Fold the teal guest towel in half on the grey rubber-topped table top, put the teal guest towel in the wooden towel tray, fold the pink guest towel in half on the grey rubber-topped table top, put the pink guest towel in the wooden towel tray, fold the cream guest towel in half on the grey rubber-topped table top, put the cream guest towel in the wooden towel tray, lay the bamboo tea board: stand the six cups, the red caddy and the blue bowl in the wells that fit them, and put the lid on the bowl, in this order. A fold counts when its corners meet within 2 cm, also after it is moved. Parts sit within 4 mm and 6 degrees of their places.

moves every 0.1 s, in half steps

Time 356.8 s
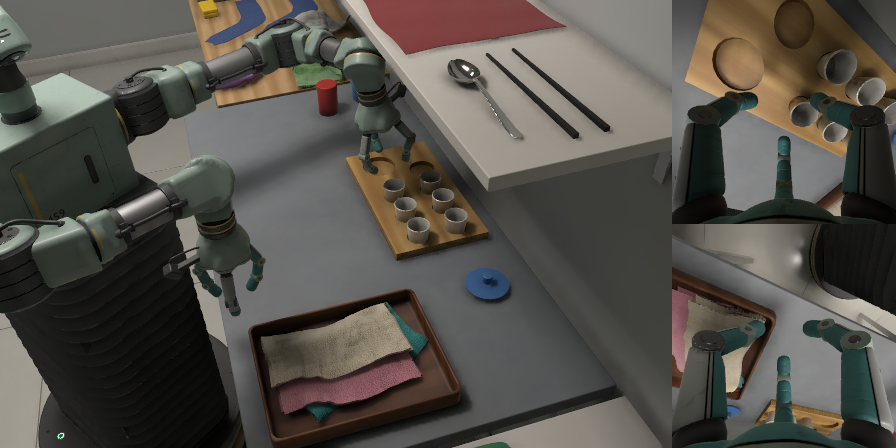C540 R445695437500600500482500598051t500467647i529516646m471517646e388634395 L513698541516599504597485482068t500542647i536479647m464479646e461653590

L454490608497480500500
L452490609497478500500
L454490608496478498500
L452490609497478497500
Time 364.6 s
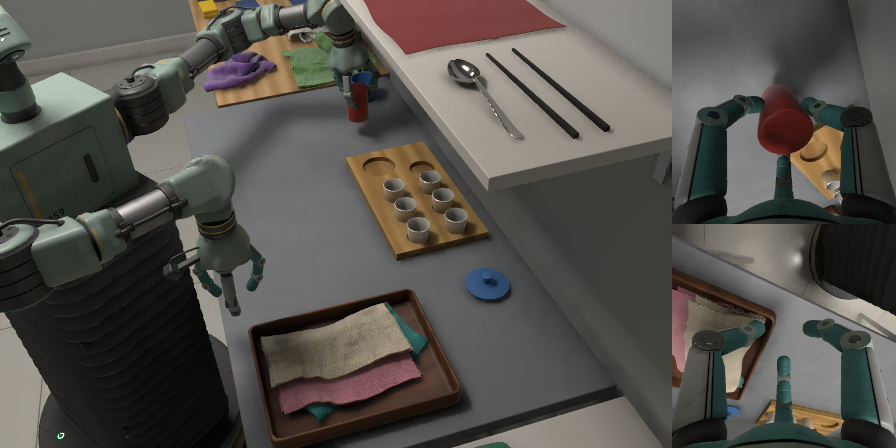C540 R445695437500600500482500598051t500467647i529516646m471517646e388634394 L501697603516599503596484524049t500531647i529483646m471483646e426657618

L568496408500518500500e588498457
L568496408500518500500
L568496408499518501500
L567496406497518500500
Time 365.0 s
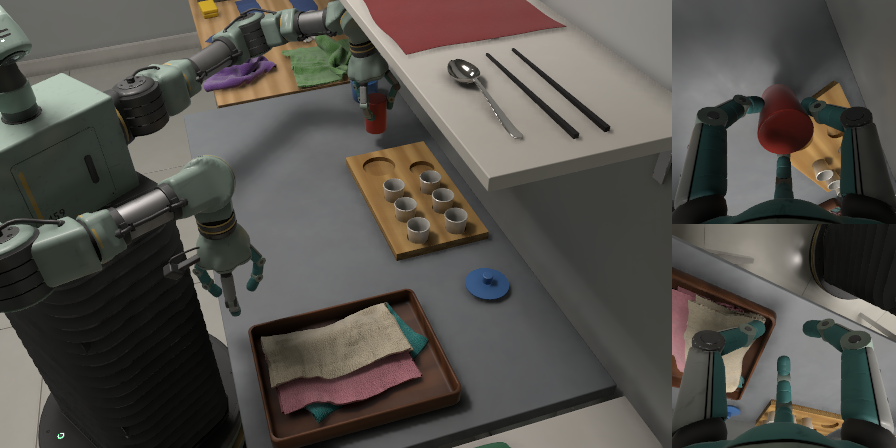C540 R445695437500600500482500598051t500467647i529516646m471517646e388634394 L512697588516599501598484515049t500531647i529483646m471483646e439657611

L567496406499518499500
L567496406499518499500
L567498409500520500500
L565500411500518500500
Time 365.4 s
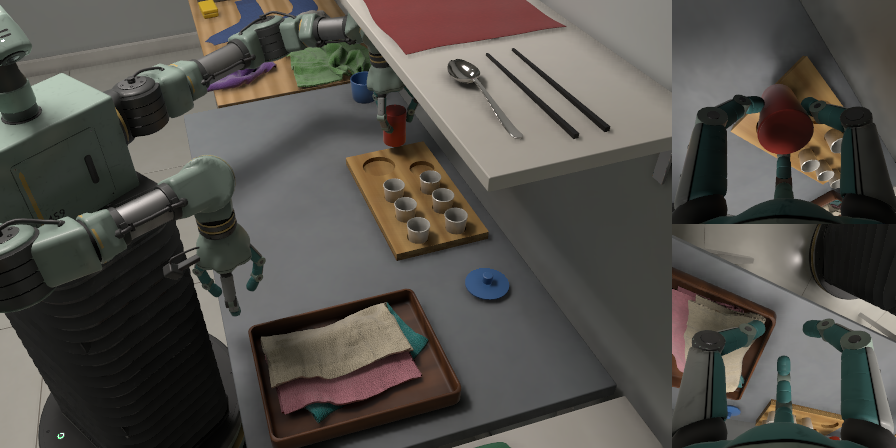C540 R445695437500600500482500598051t500467647i529516646m471517646e388634394 L523697573516599499599485505049t500531647i529483646m471483646e451655602

L562504416500518500500
L557506423499516499500
L547508435499514499500
L537506448499510499500
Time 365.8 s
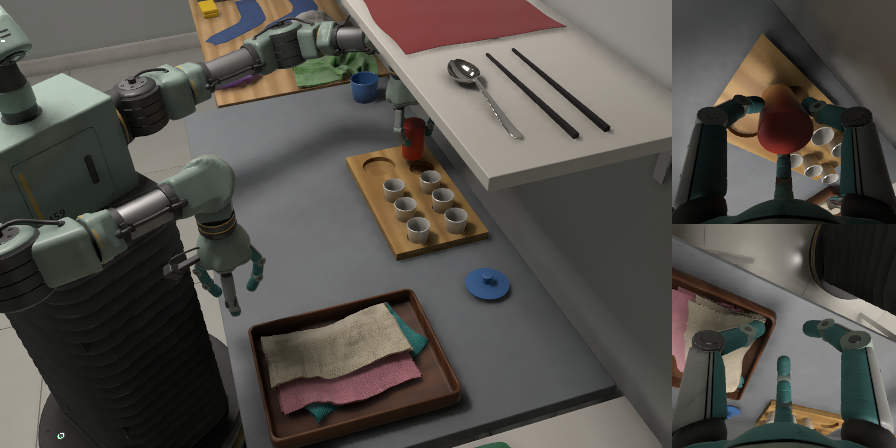C540 R445695437500600500482500598051t500467647i529516646m471517646e388634394 L532699561515599497599485496049t500531647i529483646m471483646e460655591

L525504462501508499500
L517502474501506499500
L510500484
L503498492
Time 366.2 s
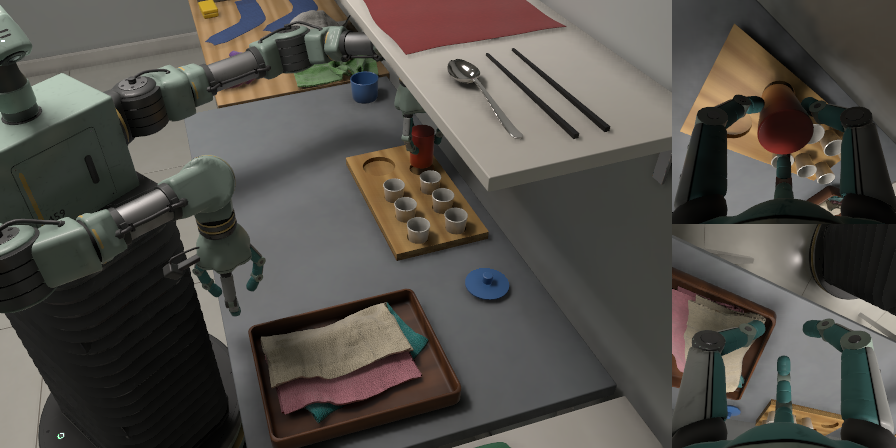C540 R445695437500600500482500598051t500467647i529516646m471517646e388634394 L536700556515599497599485492049t500531647i529483646m471483646e464655587

hold
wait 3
L497498500
L499502499
L499506499
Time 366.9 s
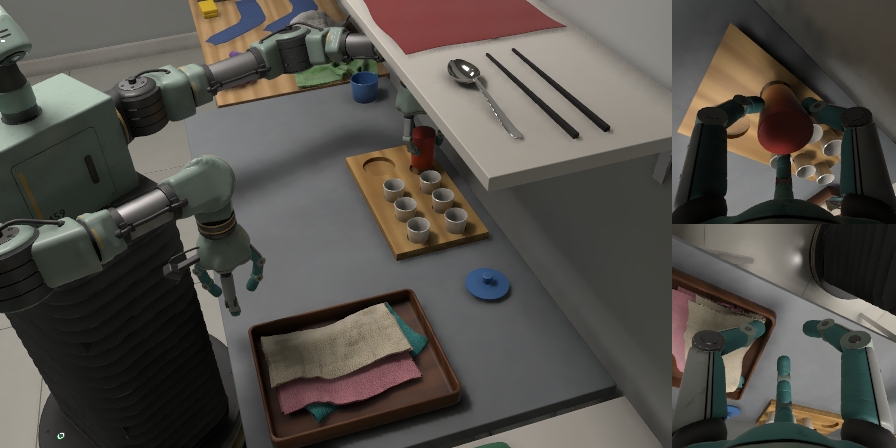C540 R445695437500600500482500598051t500467647i529516646m471517646e388634394 L536700555515599497598485492049t500531647i529483646m471483646e464655586

L499508499
L499510499
L499512499
L499512499
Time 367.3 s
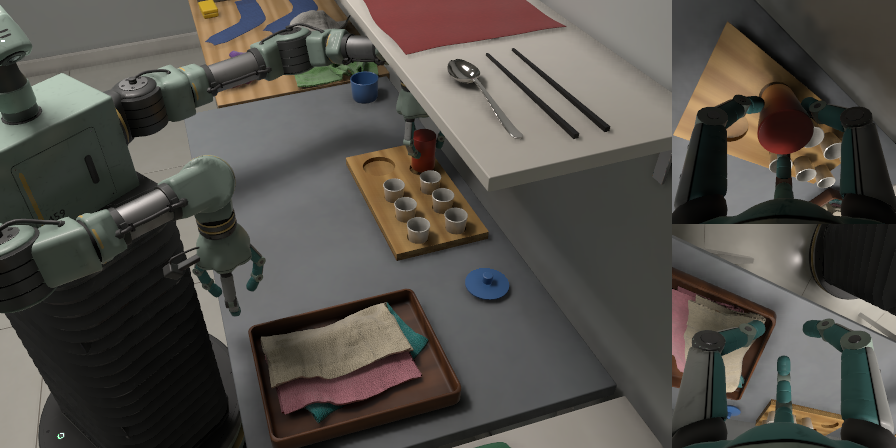C540 R445695437500600500482500598051t500467647i529516646m471517646e388634394 L537703555515599497598485492049t500531647i529483646m471483646e464656586

L497512500i489508496m512506496
L497512500e503498495
L496512498
L497512500
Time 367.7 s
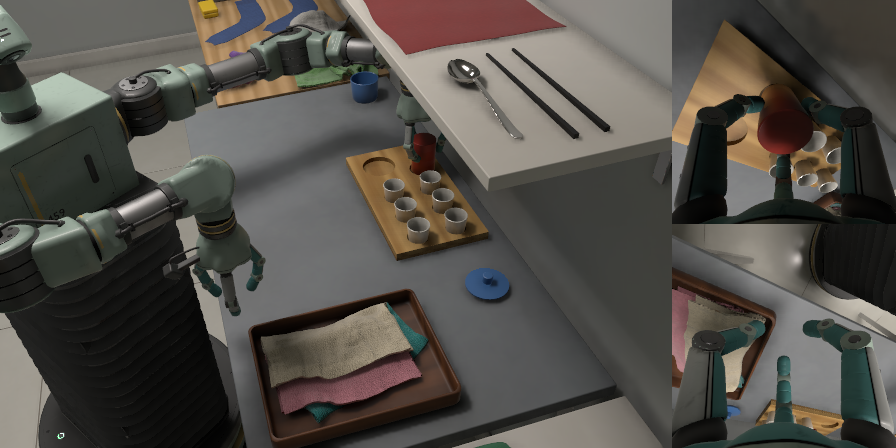C540 R445695437500600500482500598051t500467647i529516646m471517646e388634394 L537705555515599497598485492049t500531647i529484646m472483646e464656586

L497512500
L497510500
hold
L497502500
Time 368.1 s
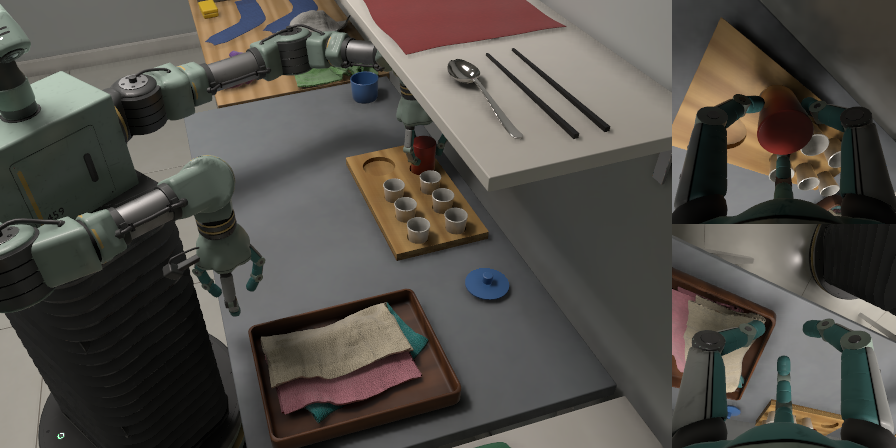C540 R445695437500600500482500598051t500467647i529516646m471517646e389634394 L537707555515599497598484492049t500530647i529484646m472483646e464656587

L497496500
hold
hold
Lt500491497i488507496m511507496
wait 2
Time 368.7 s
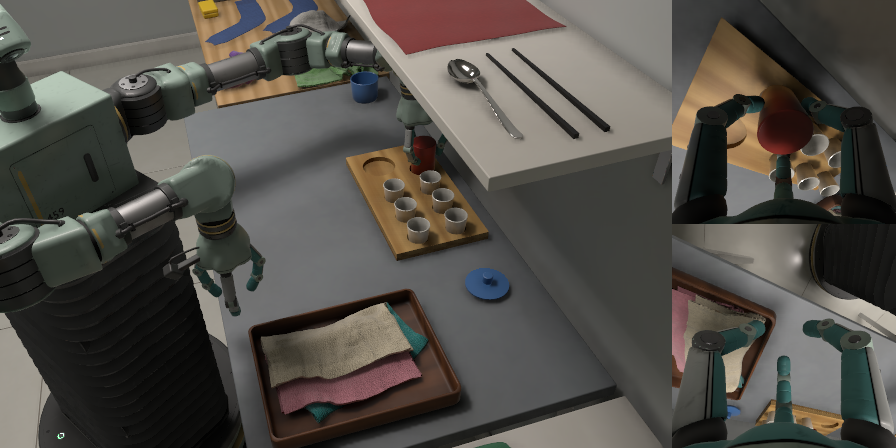C540 R445695437500600500482500598051t500467647i529516646m471517646e389634394 L537707555515599497598485492049t500531647i529483646m471483646e464656587

L497496500t500495498i493504498m506504498
Lt500499500i499500500m501500500
L497494500t500501500i501499500m499499500
Lt500503500i502499500m498499500
Lt500504500i503499500m497498500
L497496500t500509500i506497500m494497500
Lt500508500i506497500m493497500
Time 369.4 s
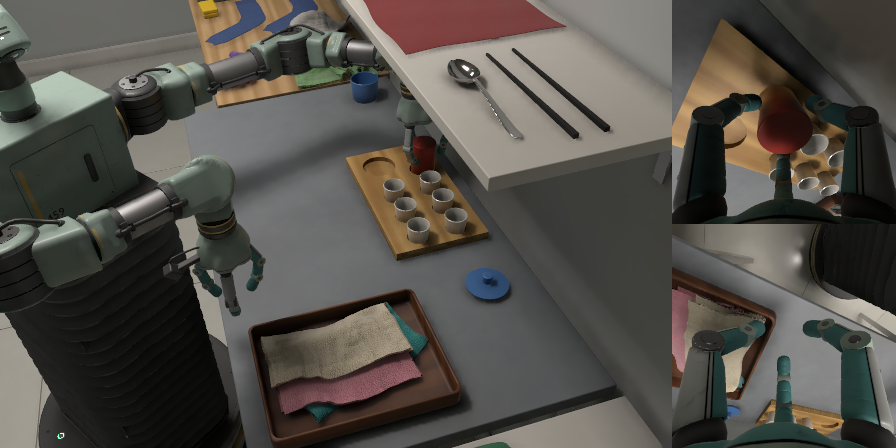C540 R445695437500600500482500598051t500467647i529516646m471517646e389634394 L537707555515599497598485492061t500538647i534481647m467480646e464656587

Li504497500m496499500
hold
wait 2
L497490500t500508500i507496500m493496500
L497482500t500513500i511494500m489494500
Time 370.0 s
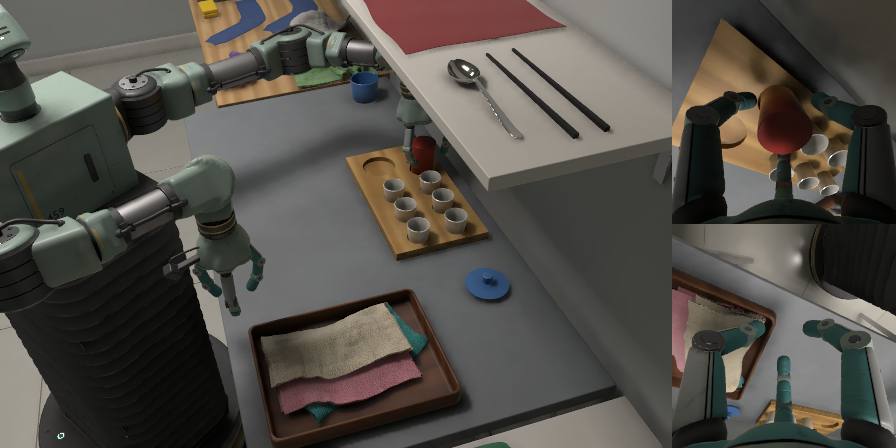C540 R445695437500600500482500598051t500467647i529516646m471517646e388634394 L537706555515599497598485492074t500545647i539477647m461478646e464656587

L497468500
L497456500
L497440500m497498500
L496430504500498500500
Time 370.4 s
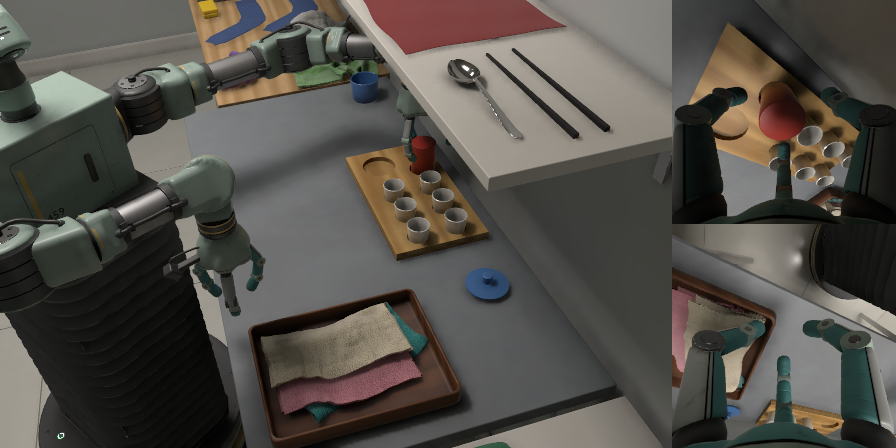C540 R445695437500600500482500598051t500467647i529516646m471517646e388634394 L537700555515599497598484492092t500554647i547473647m453473646e464654586

L487434522500492500500
L479448545500486500500
L467468574500476500500
L460484591500470500500
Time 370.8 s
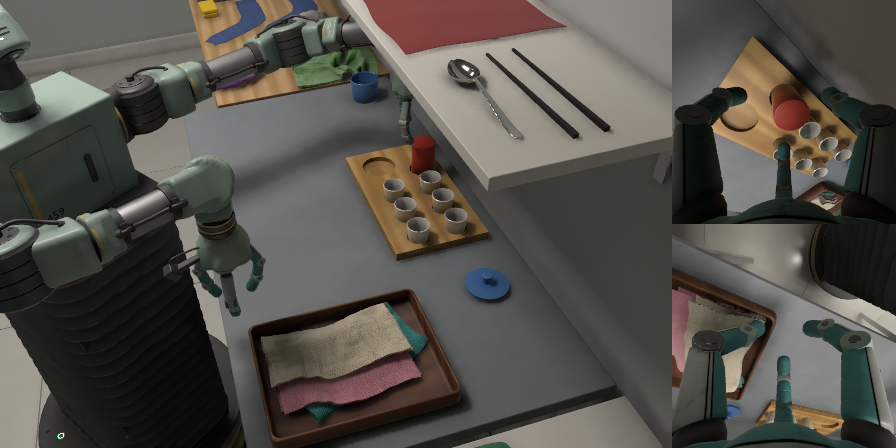C540 R445695437500600500482500598051t500467647i529516646m471517646e388634394 L534693562516599498599484500093t500554647i547473647m453473646e463652588

L455496604500466500500
L455500606501466499500
L454502608501466499500
L454502608503464500500
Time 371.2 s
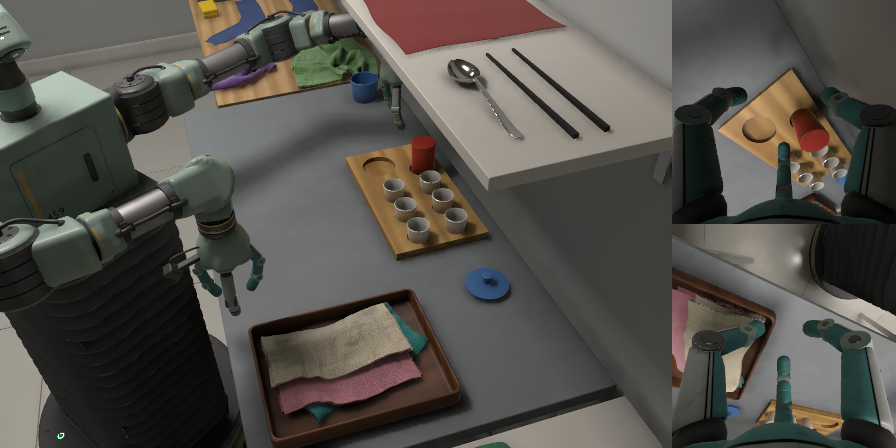C540 R445695437500600500482500598051t500467647i529516646m471517646e389634394 L528693579516599502597484518093t500554647i547473647m453473646e455653598

L454502608501464501500
L454502608501464501500
L455502609501464499500
L455502609501464499500
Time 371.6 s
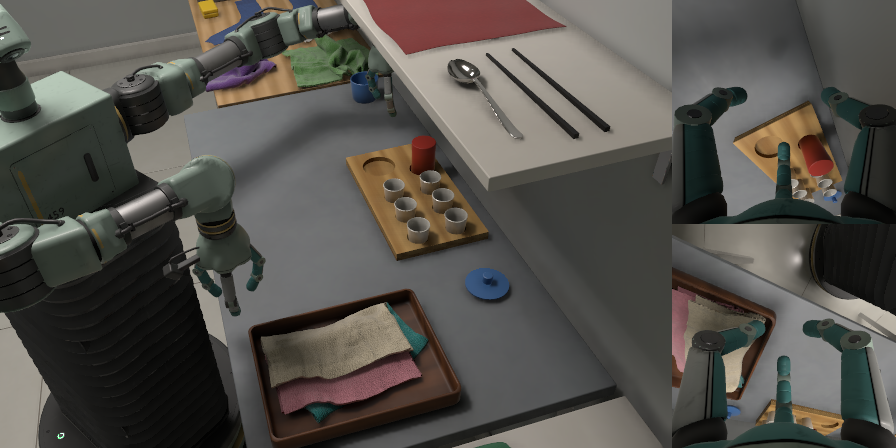C540 R445695437500600500482500598051t500467647i529516646m471517646e389634394 L522694596515599505592484537093t500554647i547473647m453473646e447654605

L455500606501464499500
L455500606501466499500e463508527
L455502606501466499500e466508525
L455502609501466499500e468504521
